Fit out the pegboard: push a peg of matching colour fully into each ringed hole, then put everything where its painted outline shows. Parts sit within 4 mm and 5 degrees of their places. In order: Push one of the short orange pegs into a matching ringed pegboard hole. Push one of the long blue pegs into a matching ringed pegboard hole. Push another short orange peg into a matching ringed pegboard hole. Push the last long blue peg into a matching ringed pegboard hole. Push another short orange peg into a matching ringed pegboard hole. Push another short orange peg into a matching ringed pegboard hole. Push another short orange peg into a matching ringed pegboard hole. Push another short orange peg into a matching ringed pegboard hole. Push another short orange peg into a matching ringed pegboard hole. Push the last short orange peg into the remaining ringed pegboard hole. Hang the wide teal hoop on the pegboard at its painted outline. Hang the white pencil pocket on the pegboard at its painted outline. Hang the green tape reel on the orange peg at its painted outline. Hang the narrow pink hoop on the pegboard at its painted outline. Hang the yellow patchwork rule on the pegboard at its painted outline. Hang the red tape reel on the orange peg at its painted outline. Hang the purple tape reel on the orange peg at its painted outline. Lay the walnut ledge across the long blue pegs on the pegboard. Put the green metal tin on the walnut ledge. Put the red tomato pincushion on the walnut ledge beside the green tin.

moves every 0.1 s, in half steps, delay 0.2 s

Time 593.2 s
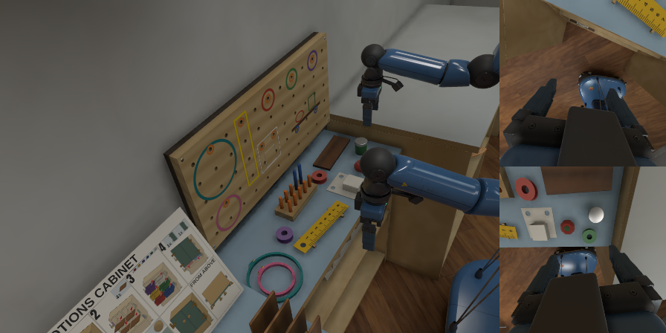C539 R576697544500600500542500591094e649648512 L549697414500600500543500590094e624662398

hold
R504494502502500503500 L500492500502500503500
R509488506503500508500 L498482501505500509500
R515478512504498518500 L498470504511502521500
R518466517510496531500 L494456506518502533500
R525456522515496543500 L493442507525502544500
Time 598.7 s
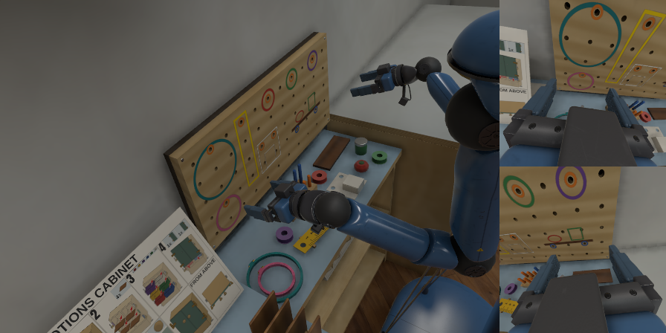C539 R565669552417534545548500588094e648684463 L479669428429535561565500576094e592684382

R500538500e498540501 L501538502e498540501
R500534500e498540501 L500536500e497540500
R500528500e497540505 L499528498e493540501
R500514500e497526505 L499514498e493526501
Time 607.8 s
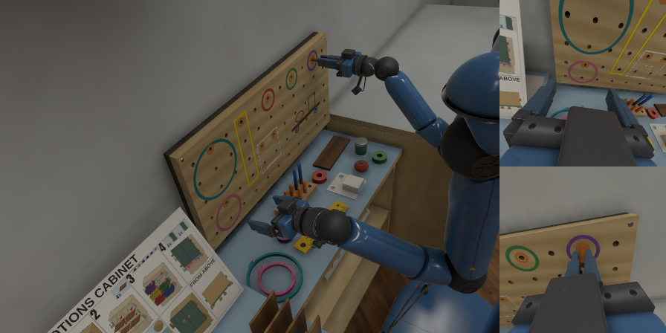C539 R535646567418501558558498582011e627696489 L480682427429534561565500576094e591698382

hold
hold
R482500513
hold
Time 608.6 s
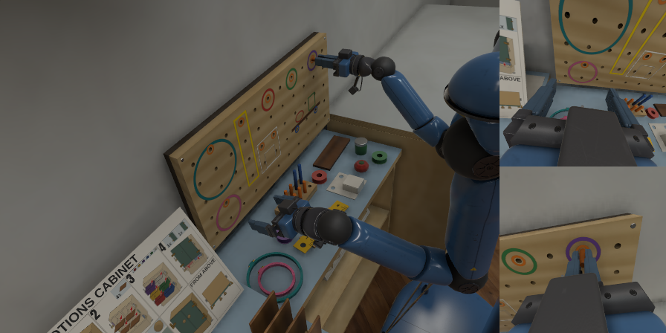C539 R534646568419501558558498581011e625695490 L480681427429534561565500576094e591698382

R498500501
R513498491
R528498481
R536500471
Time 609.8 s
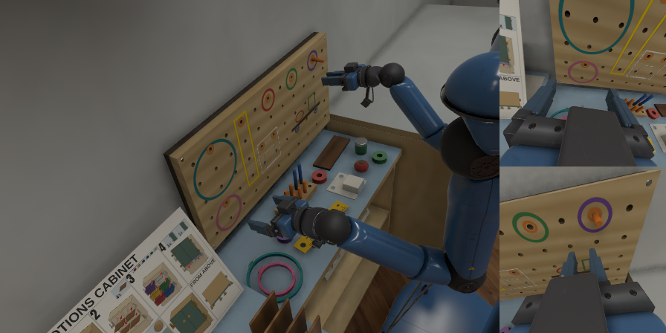C539 R536662550424531557559499581025e628697482 L479682428429535561565500576094e591698382

R454582453470500460500
R455580451467498459500
R457578453467498459500
R457576450467498459500
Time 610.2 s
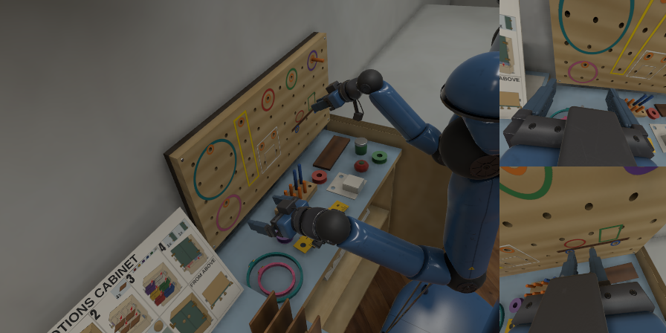C539 R527679541436560548560499580025e619695485 L479682428429535561565500576094e591698382

R457572447470498460500
R457572447470498460500
R458570446470496460500
R463562448474496464500
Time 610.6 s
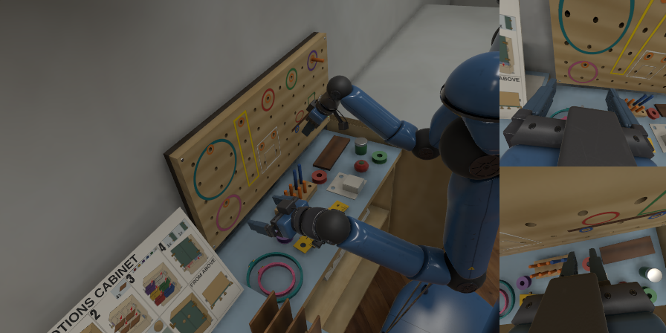C539 R516699528463589527559500581025e600686488 L479682428429535561565500576094e591698382

R469554455479496473500
R479542470487496482500
R491528484493498492500
R498514494497500497500
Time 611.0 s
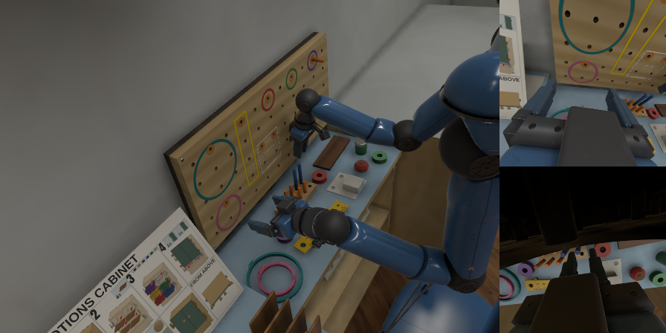C539 R509711519485598511557500582025e590680489 L479682428429535561565500576094e591698382

hold
hold
hold
R502512499
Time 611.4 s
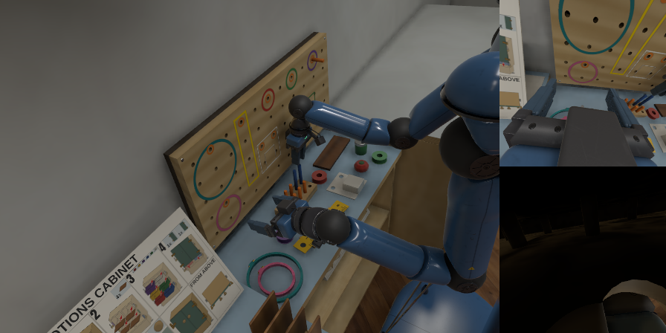C539 R507715517489599508556500583025e587678489 L479682428429535561565500576094e591698382

R503524497
R502534499
R500540500
R501536502
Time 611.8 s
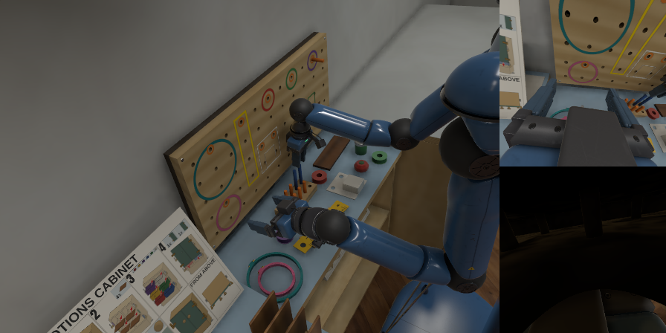C539 R508719516489599508556500583025e588679489 L479682428429535561565500576094e591698382

R500524500
R502512499
R502502499
hold
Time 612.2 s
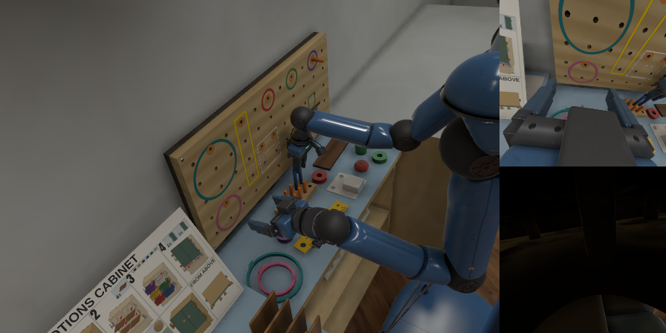C539 R508726516489599508556500583025e590680489 L479682428429535561565500576094e591698382

R500498500501500502475
hold
hold
hold
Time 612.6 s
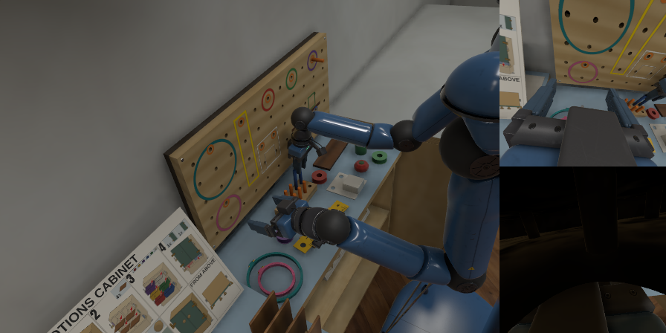C539 R508726516488599508556500583025e590680488 L479682428429535561565500576094e591698382

hold
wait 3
R500484500
R500468500
R501458502500498500500
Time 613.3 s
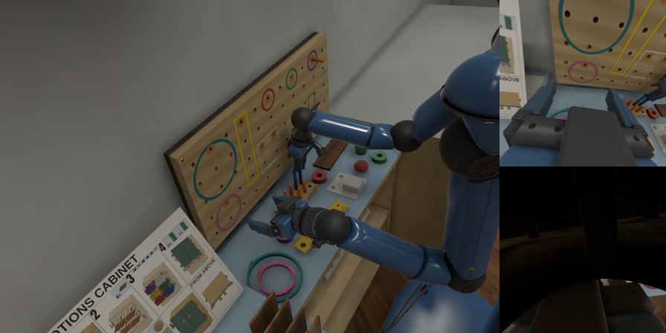C539 R508725516488599508556500583011e590680488 L479682428429535561565500576094e591698382

R503456503501494502500
R509466508507486508500
R519478513512476514500
R530488522518466524500
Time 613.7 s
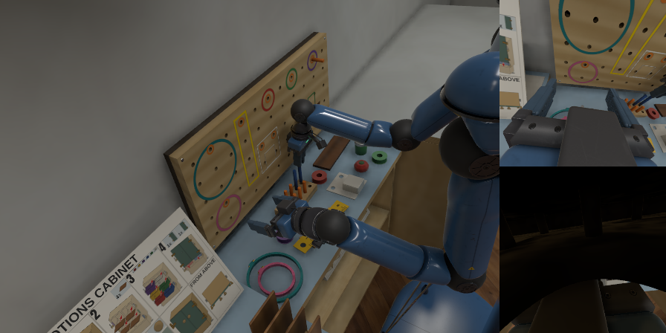C539 R508717517487599509554500584011e589679489 L479682428429535561565500576094e591698382

R539494530523460530500
R546496534527458535500
R547496539529460536500
R547494539528464539500
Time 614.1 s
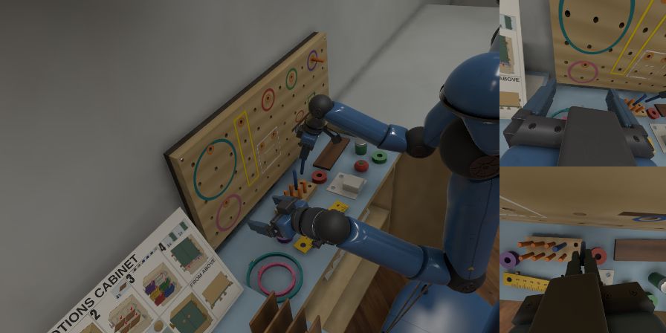C539 R515714522464592517529494596011e609691486 L479682428429535561565500576094e591698382

R550492539531468542500
R554488541532474543500
R556484544531478545500
R558480545534484545500
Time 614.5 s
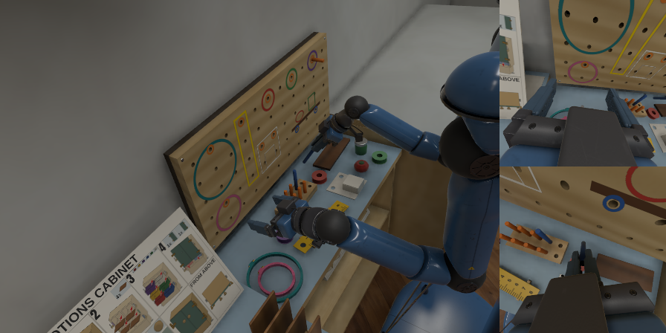C539 R525713530437575522509479597011e627697481 L479682428429535561565500576094e591698382

R558478545536490545500
R556476544537496542500
R554474544537502539500 L500500500
R548472540536508535500
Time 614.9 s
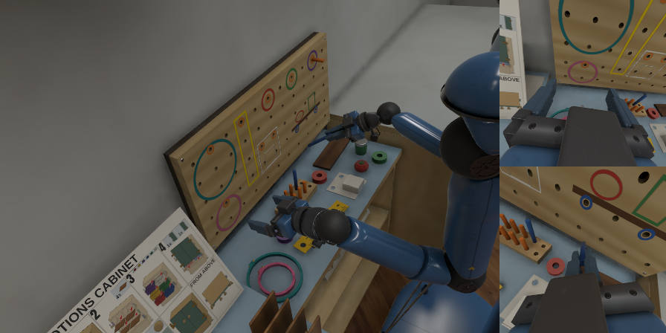C539 R538708540413542527507457590011e645699470 L479682428429535561565500576094e591698382

R543474537536512530500
R534476534537516524500
R523476530535518520500
R511482525526516512500
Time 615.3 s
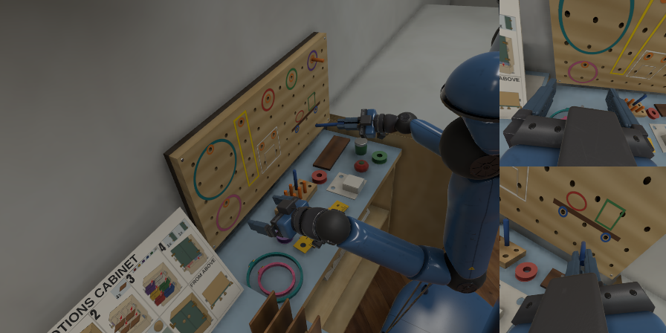C539 R550701550408505540528436572011e651698461 L479682428429535561565500576094e591698382

R497490518515510505500
R494496511507506502500
hold
hold
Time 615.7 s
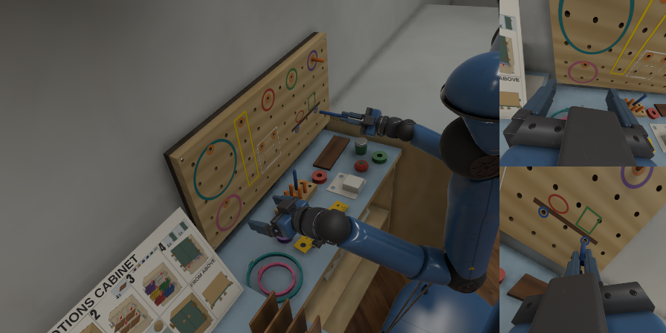C539 R552699554413491548539428557011e651698462 L479682428429535561565500576094e591698382

hold
R499498498
hold
R497498500
hold
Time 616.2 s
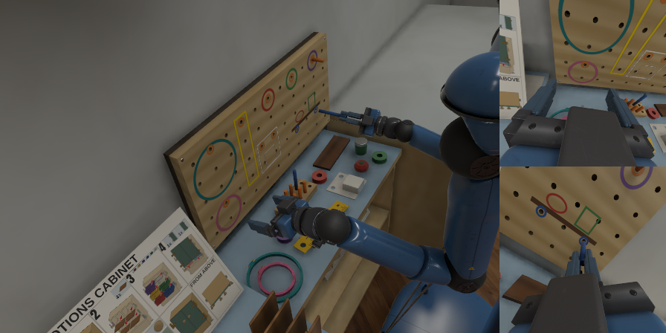C539 R551698555414491549540428556011e650698462 L479682428429535561565500576094e591698382

hold
R490498506
R481498514
R476500518
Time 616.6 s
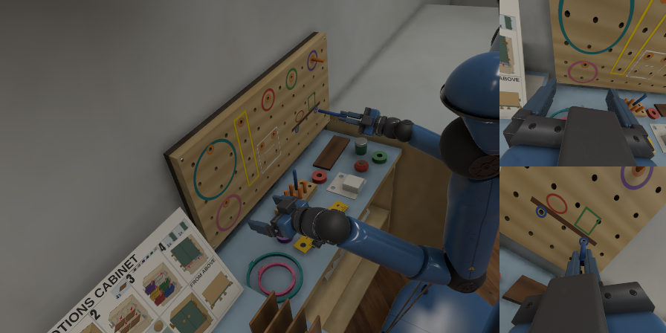C539 R550698555414491549540428556011e650698463 L479682428429535561565500576094e591698382

R475502519
R471500522
R463500527500500500500
R461500528
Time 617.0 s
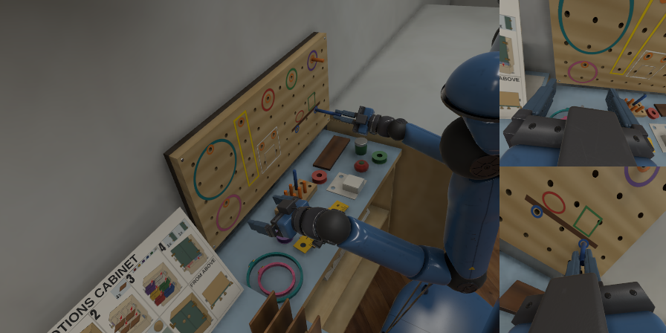C539 R546698559413490549540428556011e646699468 L480681427429534561565500576094e592698382

R467500523
R479500516
hold
hold
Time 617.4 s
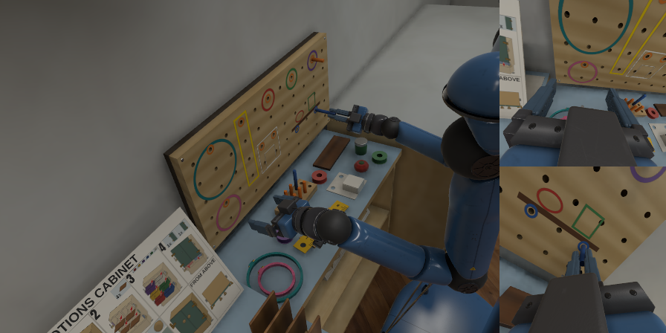C539 R542698562413490549540428556011e643699472 L480681427429534561565500576094e592698382

hold
R490500506500500500514
R494500502
R496500501
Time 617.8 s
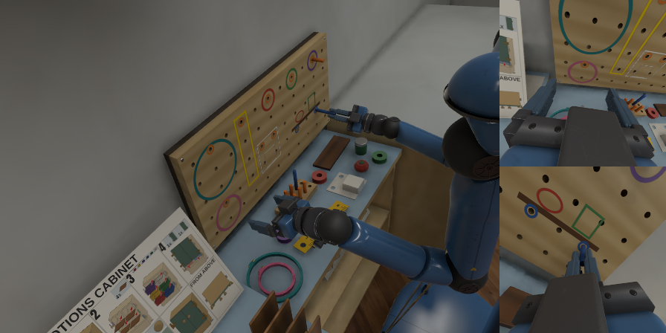C539 R542698562413490549540428556011e643699472 L480681427429534561565500576094e592698382

R497500500
R515498490
R531498478
R543502468
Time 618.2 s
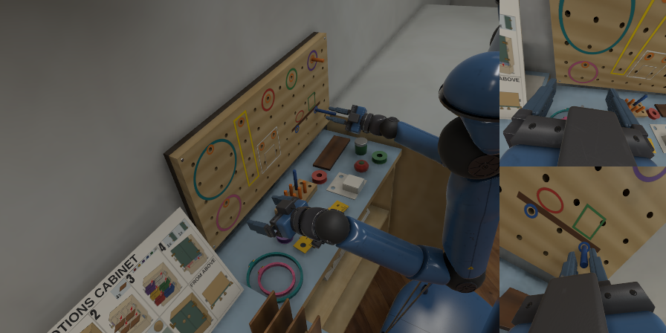C539 R542698561413490549540428557025e644699471 L479682428429535561565500576094e591698382

R544504462496496498500
R522514465486490493500
R496526471478486487500
R475538474472484480500
